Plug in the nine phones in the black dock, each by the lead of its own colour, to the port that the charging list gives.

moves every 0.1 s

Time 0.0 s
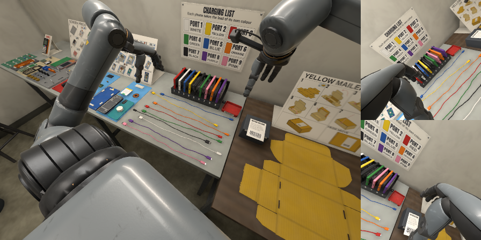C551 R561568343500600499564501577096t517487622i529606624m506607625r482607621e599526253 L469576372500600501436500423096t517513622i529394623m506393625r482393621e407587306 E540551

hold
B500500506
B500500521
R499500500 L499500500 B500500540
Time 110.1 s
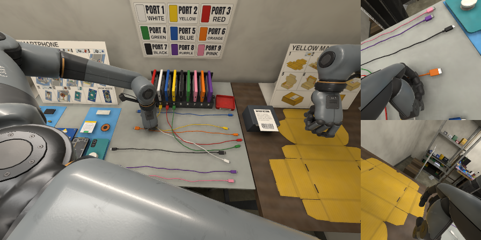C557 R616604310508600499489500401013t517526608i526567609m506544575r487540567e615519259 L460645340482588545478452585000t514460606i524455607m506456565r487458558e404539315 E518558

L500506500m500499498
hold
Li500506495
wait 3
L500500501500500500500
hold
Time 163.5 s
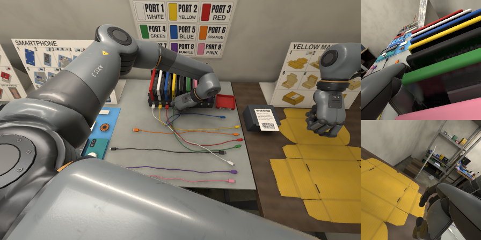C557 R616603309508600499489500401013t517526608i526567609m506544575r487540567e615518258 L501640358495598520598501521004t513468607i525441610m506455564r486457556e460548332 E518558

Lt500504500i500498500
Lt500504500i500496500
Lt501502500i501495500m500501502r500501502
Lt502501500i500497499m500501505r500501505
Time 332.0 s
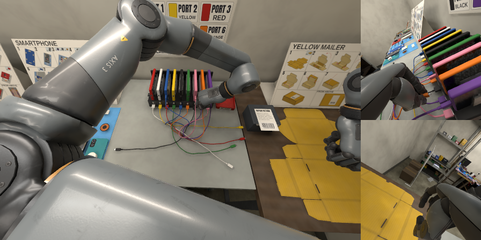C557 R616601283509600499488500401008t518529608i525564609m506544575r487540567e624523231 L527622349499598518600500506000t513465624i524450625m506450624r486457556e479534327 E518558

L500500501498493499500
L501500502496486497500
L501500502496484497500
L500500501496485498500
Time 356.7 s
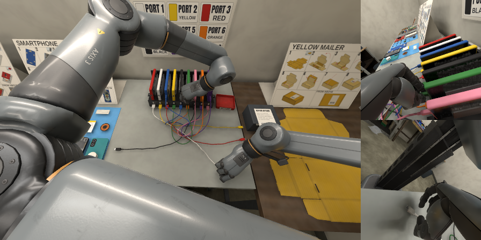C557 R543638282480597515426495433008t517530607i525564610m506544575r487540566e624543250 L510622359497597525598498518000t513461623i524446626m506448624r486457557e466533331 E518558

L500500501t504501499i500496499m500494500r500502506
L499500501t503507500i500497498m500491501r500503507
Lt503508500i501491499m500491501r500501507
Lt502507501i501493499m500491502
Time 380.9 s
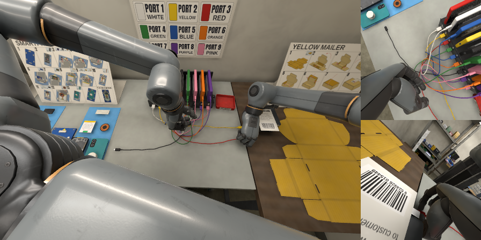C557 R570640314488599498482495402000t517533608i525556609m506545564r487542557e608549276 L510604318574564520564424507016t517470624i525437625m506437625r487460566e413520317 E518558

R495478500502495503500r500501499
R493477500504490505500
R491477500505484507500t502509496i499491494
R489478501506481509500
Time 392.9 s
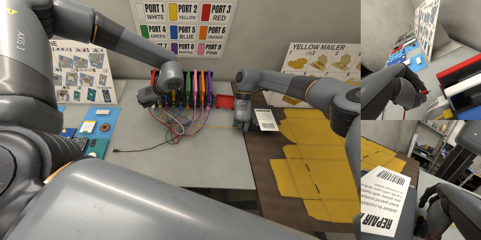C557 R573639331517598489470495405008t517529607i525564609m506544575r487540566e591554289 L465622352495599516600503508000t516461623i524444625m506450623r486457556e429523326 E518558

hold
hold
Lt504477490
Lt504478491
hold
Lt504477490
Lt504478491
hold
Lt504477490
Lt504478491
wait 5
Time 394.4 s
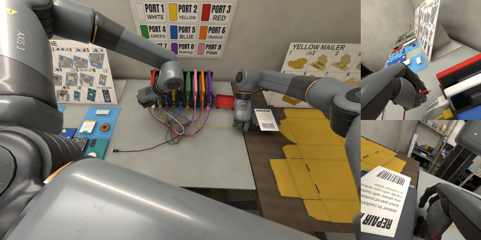C557 R573639331517598489470495405008t517529607i525564609m506544575r487540566e591554289 L465622352495599516600503508000t516461623i524444625m506450623r486457556e429523326 E518558

L500500505501500499500
L500500510501500498500
L500500511501499498500
L500501510501499498500t504477490
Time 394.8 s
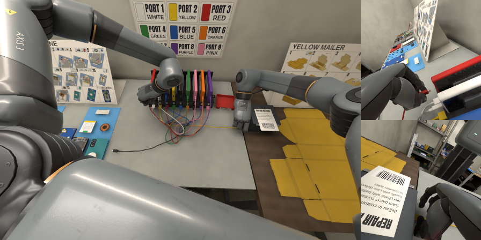C557 R573639331517598489470495405008t517529607i525564609m506544575r487540566e591554289 L465622356498598518600501509000t516461623i524444625m506450623r486457556e428523325 E518558

L500501508t504479491
L500500506
L500499505t504477490
L500500504t504479491
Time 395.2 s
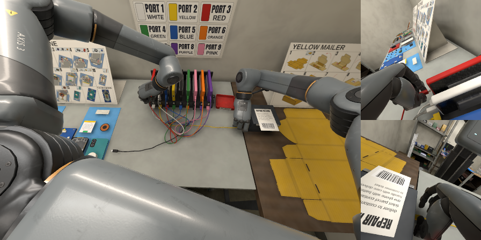C557 R573639331517598489470495405008t517529607i525564609m506544575r487540566e591554289 L465622359498598518600500509000t516461623i524444625m506450623r486457556e428523326 E518558

L500500503
L500500503
L500500504
L500500505t504476489i499516493m500510494
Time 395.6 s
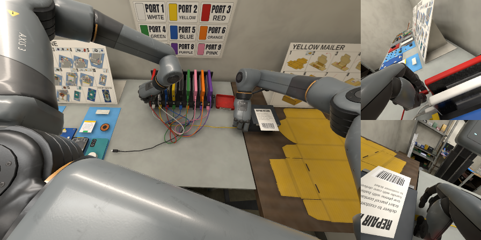C557 R573639331517598490470495405008t517529607i525564609m506544575r487540566e591554289 L465622360498598517600500508000t516461623i524444625m506450623r486457556e428524326 E518558

L500500507t505473488i499518493m500511494
L500500508t506470486i498519492m500513493
L500500509
L501500510t506470485i498520491m500513492
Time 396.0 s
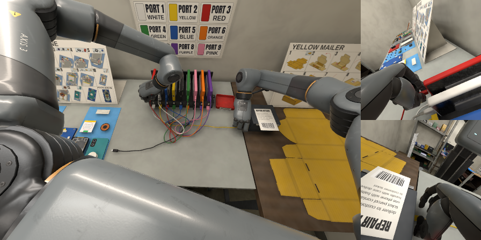C557 R573639331517598490470495405008t517529607i525564609m506544575r487540566e591554290 L465622361498599517600501508000t515460623i524444625m506450624r486457556e429524327 E518558

L501500511
L500500510
R501501501 L500499509
hold
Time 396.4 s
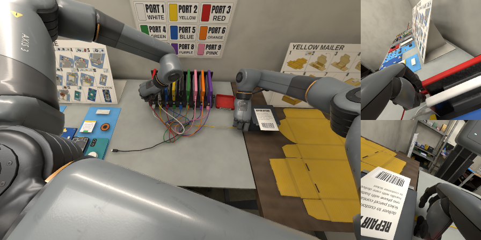C557 R573639331517598490470495405008t517529607i525564609m506544575r487540566e591554290 L466622362498599517600501509000t515460623i524444625m506450624r486457556e429524327 E518558

hold
hold
L500500505t506473487i499518492m500511493r500500501
L500500501500500500500t504487494i499508496m500502497r500502504
Lt502502500i500496500m500492500r500504507
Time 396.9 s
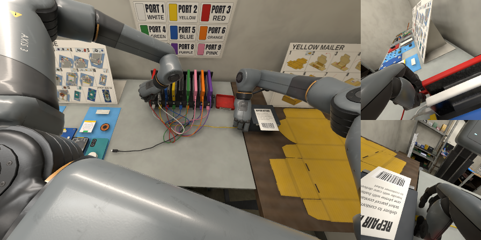C557 R573639331517598490470495405008t517529607i525564609m506544575r487540566e591554289 L466623361498599517600501509000t515460623i524444625m506449624r487458557e429524327 E518558

R499500501 L499499501t502508501i501493500m500490501r500501507
R499500500 Lt502510501i500495499m500490501r500500506
Lt501508501m500492501r500500504
Lt500503501m500494501
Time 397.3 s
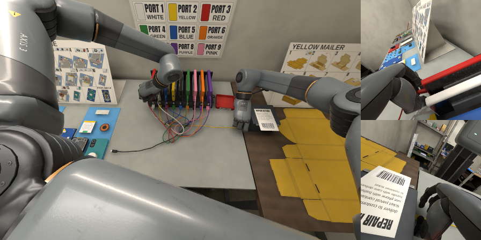C557 R573639331517598489470495405008t517529607i525564609m506544575r487540566e591554289 L465622361498599517600501509012t517467623i525438625m506440624r487459565e429524326 E518558

Lt499500500i500501500m500495501
Lm500499500
Lt500499500m500502500
R500500500500499500500 Lt500501500i500499500m500502500
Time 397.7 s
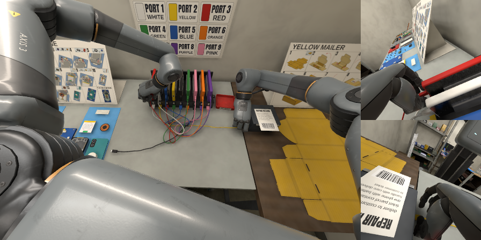C557 R573639330517598489470495405008t517529607i525564609m506544575r487540566e591554289 L465622361498599517600501509015t517468623i525438624m506436625r487460566e429524326 E518558

R499503500501496499500 L501494498
R498506500501493498500 L502487494
R497510499501494498500 L507479485500500499500
R497512500501496498500 L513474475500500497500
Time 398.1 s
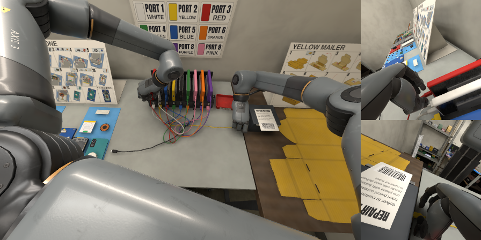C557 R572642330519598492477496403008t517529607i525564609m506544575r487540566e589554290 L467617358499599517600500509016t517469624i525437624m506437625r487460566e427521324 E518558

R498510499500497499500 L522474468501500492500e491484490
R499506499t501502500i500497500 L529479464501500486500e488486489
R500503500t500504500i499495500 L533485464500500481500e484492489
L535489465500500478500e483495489
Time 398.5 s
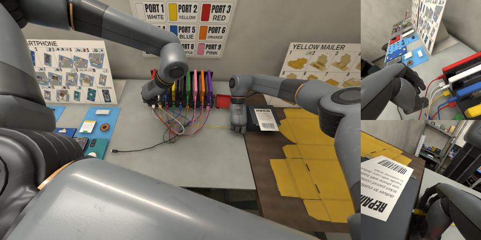C557 R572645331520598492480496402005t517531607i525561609m506544575r487540566e587556291 L479608343517597518598481508016t517470624i525437624m506437625r487460566e422516320 E518558

Ri500495500 L537493466501500477500
Rt500502500i499495500 L538495466501500477500
Rt500502500i499495500 L539497467500500476500
Rt501500499i500498498 L537498469500500476500
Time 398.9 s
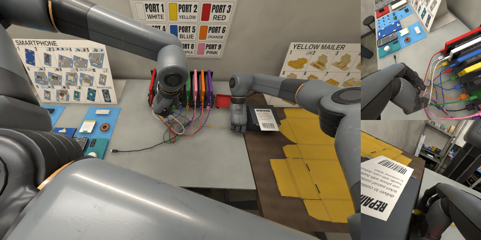C557 R572644331520598492480497402001t517533608i525556610m506544575r487540566e587556291 L496604329549585520586449508016t517470624i525437624m506437625r487460566e417516317 E518558

Rt501504497i500495496m500500497r500501498 L532500474500500477500
Rt502509495i500492494r500500497 L526501480501500479500
Rm500500497r500500497 L518501487501500484500
Rt501511496i499490495m500500497r500500497 L510501492500500490500
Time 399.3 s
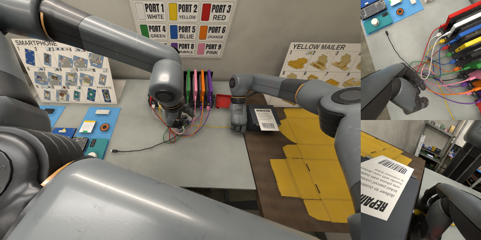C557 R572645331520598492480497402000t517533607i525556608m506544572r487540564e587556290 L508604320571567521568427507016t517470624i525437624m506437625r487460566e414518317 E518558

Rt501509497i499492496m500500497r500500497 L505501496500501495500
Rt501506498i500495497m500500497r500500497 L502500498500501498500
Rt501504499i500496498m500500497r500500497
Rm500500497 L500500500
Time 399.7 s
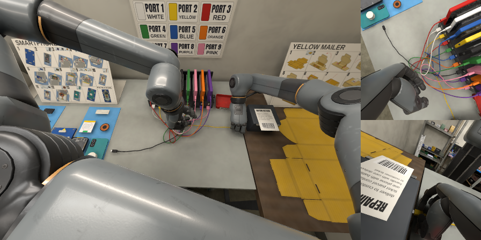C557 R572644331520598492480497402000t517533607i525556609m506544568r487540560e587556290 L509604318574564521564424506016t517470624i525437624m506437625r487460566e413519316 E518558

R500500499m500500497r500501497
R499498498m500500497
R497495495500501500500
R494493487500506500500t501505498i500495497m500501498r500501499
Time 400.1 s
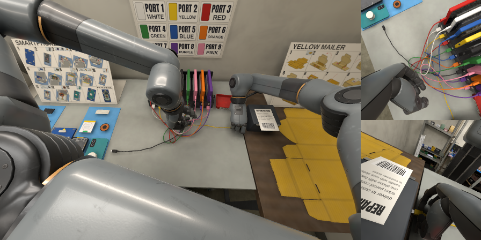C557 R571643329520598492479496402000t517533607i525556609m506544565r487541557e589555290 L509604319574564520564424506016t517470624i525437624m506437625r487460566e413519316 E518558

R492492480500511500500e518488491
R490495475500517500500t501506498i500494497r500501499e522489487
R488498472500522500500t501507497i499493496
R487501471500524500500t501508497i499492496
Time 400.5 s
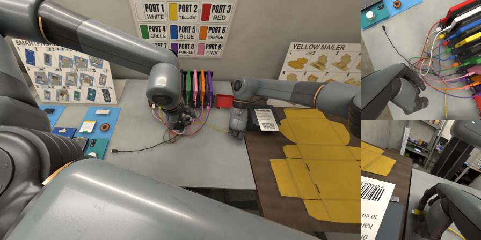C557 R567641319519597488457497410001t517533607i525556609m506545564r486543556e598551285 L509604319574564520564424506016t517470624i525437624m506437625r487460566e413519316 E518558

R487503474500523501500t501509496i499491495
R488505478499517501500t502510496i499490495
R491506483499510501500t502511495i499489494
R494506490500505501500t502510496i499491495
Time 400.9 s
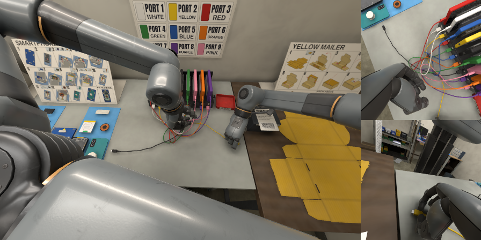C557 R562643310515597484436497424000t517533608i525555610m506545564r486543556e605551279 L509604319574564520564424506016t517470624i525437624m506437625r487460566e413519316 E518558

R497506495t501506497i499494496
Rt501502499i500498499
Rt500499500i500501500
Rt500499500i500502500
